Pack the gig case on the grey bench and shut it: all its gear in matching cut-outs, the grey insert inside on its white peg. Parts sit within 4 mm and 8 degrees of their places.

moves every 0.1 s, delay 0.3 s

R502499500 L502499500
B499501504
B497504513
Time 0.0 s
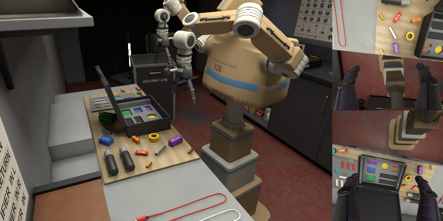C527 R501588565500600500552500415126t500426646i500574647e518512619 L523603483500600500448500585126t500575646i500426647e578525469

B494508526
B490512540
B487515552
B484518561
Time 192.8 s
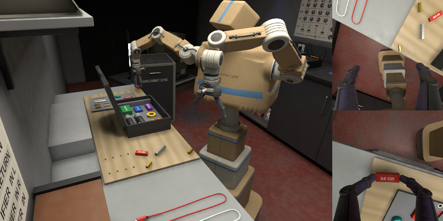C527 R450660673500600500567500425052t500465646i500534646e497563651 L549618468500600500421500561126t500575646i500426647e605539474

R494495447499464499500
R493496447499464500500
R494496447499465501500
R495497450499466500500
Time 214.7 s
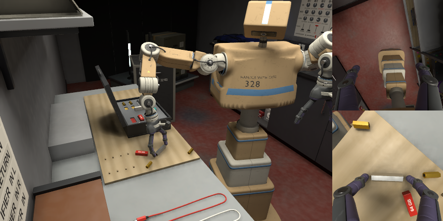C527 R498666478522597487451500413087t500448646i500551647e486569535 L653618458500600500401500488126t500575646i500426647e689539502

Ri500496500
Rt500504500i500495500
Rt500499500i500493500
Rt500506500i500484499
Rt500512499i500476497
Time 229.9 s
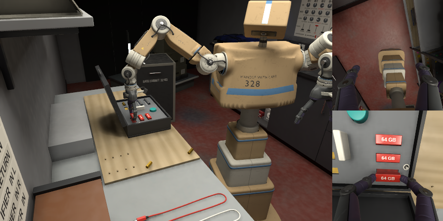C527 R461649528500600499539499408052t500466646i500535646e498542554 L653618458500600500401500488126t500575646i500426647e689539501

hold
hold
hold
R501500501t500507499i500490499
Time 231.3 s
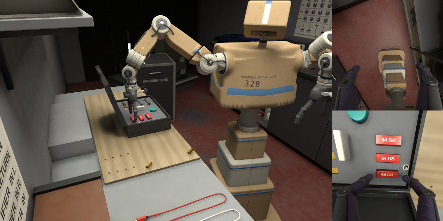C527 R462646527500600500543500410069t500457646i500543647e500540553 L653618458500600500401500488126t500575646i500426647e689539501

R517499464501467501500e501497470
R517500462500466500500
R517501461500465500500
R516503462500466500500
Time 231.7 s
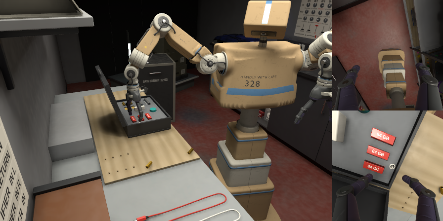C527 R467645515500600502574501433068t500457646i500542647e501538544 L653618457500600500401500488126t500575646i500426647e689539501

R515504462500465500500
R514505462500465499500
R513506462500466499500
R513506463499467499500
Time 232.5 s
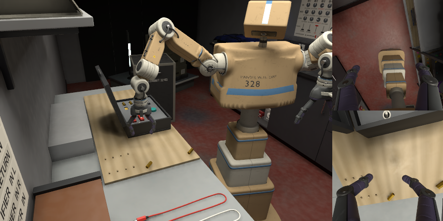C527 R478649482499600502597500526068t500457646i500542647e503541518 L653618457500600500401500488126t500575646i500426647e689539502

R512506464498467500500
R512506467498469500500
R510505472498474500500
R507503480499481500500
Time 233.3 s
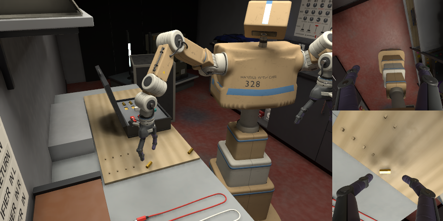C527 R487655454500600501545499589068t500457646i500542647e512549496 L653618457500600500401500488126t500575646i500426647e689539502

R501498501
hold
hold
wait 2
R501498502
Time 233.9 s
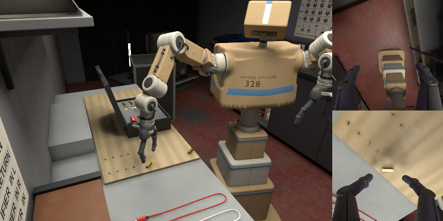C527 R487655453500600500542500591068t500457646i500542647e512550496 L653618458500600500401500488126t500575646i500426647e689539502

R501497503
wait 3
R501507502t500505500i500495500
R501516503500501500500
R501523503t500505500i500495500
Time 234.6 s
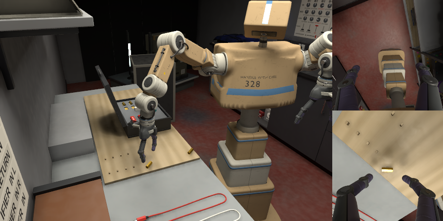C527 R487655454500600500542500591068t500457646i500542647e512549496 L653618458500600500401500488126t500575646i500426647e689539502

R501523502499501500500t500505500i500495500
R501517501t500505500i500495500
R501508501t500504499i500494499
R501502502t500502500i500498500
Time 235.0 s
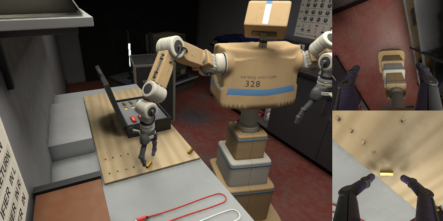C527 R487663454500600500543500590059t500462646i500538647e511553495 L653618457500600500401500488126t500575646i500426647e689539502

R501499502i500499500
hold
hold
Rt500512500i500488500
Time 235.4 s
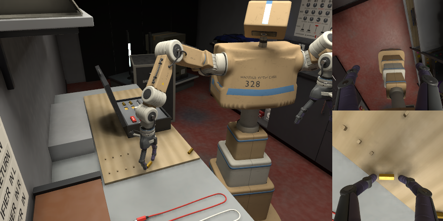C527 R487667454500600499543500590050t500467646i500533646e509557494 L653618458500600500401500488126t500575646i500426647e689539502

hold
Rt500502500i500497500
Rt500506498i500490497 L501499502
Rt500512496i500482494
Rt500517495i500476492
R501494501
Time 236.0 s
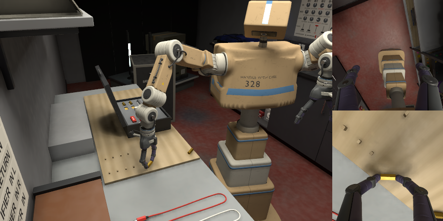C527 R487667454500600499543500590034t500475646i500526647e509557494 L653618458500600500401500488126t500575646i500426647e689539502

R501485501
R500479505500499500500t500515495
R498478513501498500500
R497483517501497500500
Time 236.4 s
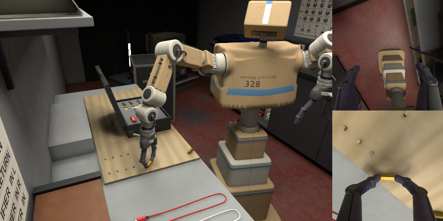C527 R487666454500600499543500590030t500476646i500523646e510555494 L653618457500600500401500488126t500575646i500426647e689539502

R498488514501498500500
R499494508501499500500
hold
hold
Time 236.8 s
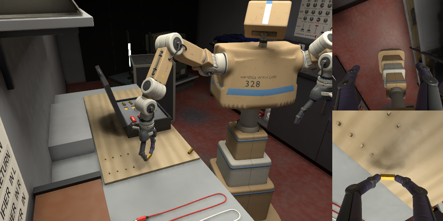C527 R486659458500600500541500591030t500476646i500523646e510550498 L653618458500600500401500488126t500575646i500426647e689539502

hold
hold
R499494510501498499500
R497491521501496499500
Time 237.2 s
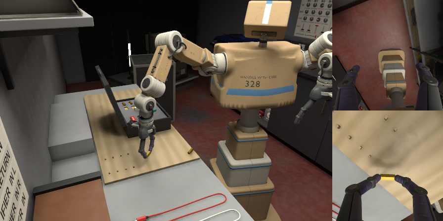C527 R485658459500600501540499592030t500476646i500523646e510549499 L653618457500600500401500488126t500575646i500426647e689539502

R493487536501493499500
R490484547501491499500
R488482555501490500500
R488482560501490500500e496480536
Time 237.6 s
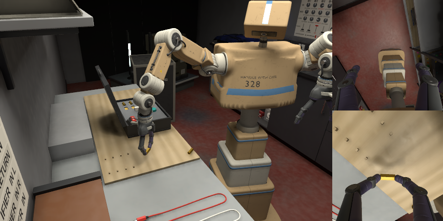C527 R484656465501600502537498593030t500476646i500523646e509547501 L653618457500600500401500488126t500575646i500426647e689539502

R488482560502490500500e496483537
R487483560502490499500e500485533
R486485562503489499500
R486488562503489498500
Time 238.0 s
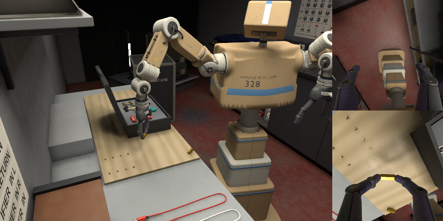C527 R478648490501600503521497598030t500476646i500523646e507536520 L653618458500600500401500488126t500575646i500426647e689539502

R484490561502489496500
R482492560501488495500
R480494561501487496500
R480495561500487497500e492505512
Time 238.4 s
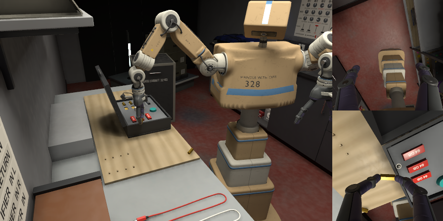C527 R472644516504600505505494600030t500476646i500523646e508531532 L653618458500600500401500488126t500575646i500426647e689539502

R481495562499486498500e492506513
R481494561498485500500
R483496560497485503500
R484498560496485505500
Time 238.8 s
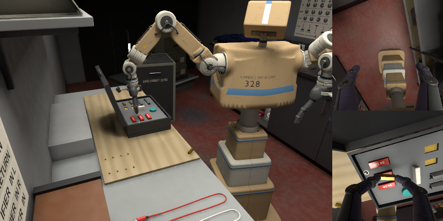C527 R464642541508600506486496599030t500476646i500523646e505533539 L653618458500600500401500488126t500575646i500426647e689539501

R489504548496487505500
R493509536497490504500
R497512518499495503500
R499511507
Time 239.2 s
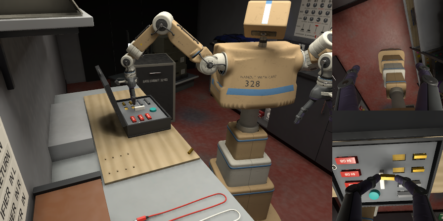C527 R457642564502600501466500594030t500476646i500523646e503536550 L653618458500600500401500488126t500575646i500426647e689539501

R501507501
R501502500
R502500501
hold
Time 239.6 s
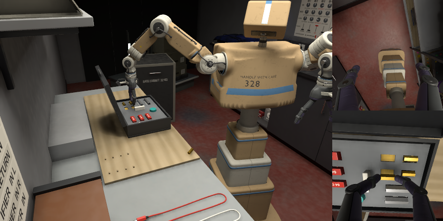C527 R456647569500600500461500592030t500476646i500523646e501539553 L653618458500600500401500488126t500575646i500426647e689539501

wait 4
R500499500
hold
hold
hold
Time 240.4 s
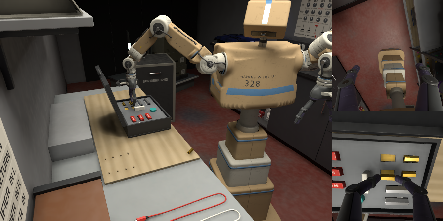C527 R456647568500600500461500592030t500476646i500523646e500539553 L653618458500600500401500488126t500575646i500426647e689539501

R501502501
R501506500
R501509500
R501508500
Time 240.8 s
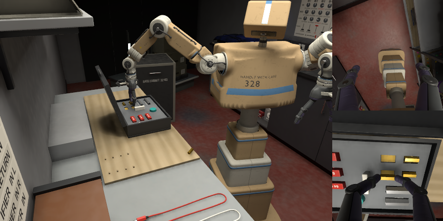C527 R456648568500600500461500592030t500476646i500523646e500540553 L653618458500600500401500488126t500575646i500426647e689539501

R501505501
hold
hold
R501499501
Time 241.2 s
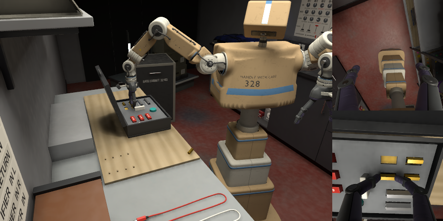C527 R456651568500600500461500592030t500476646i500523646e499541553 L653618458500600500401500488126t500575646i500426647e689539501

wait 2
Rt500512496i500483495
Rt500504499i500494499
Rt500499500i500501500
Rt500497500i500503500
Rt500497500i500503500
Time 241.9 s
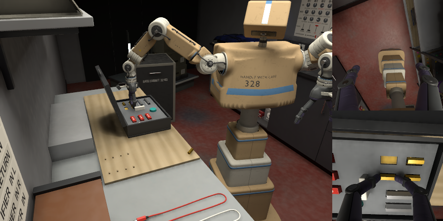C527 R456652568500600500461500592030t500476646i500523646e498542553 L653618458500600500401500488126t500575646i500426647e689539501

hold
hold
Rt500499500i500501500
R501497501
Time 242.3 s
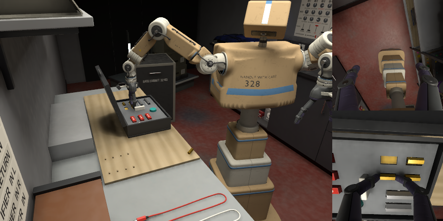C527 R456652568500600500461500592036t500473646i500526646e498542553 L653618458500600500401500488126t500575646i500426647e689539501

R501490501
R501481500
R504475494502502498500t500499500i500501500
R508475485504505496500
R514484470506510494500
